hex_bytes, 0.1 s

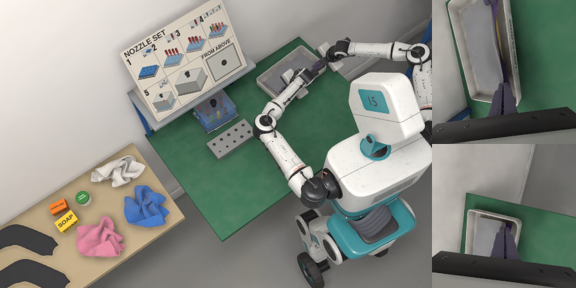R 314 1730 1297, -29 89 35, 56 46 -69, 2. L 149 1729 1162, -28 89 35, 56 45 -69, 2. Base. Camera 1763, -8 88 46, 100 9 0

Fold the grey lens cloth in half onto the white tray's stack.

800800800800800800DB1800800800800800800DB2800800800
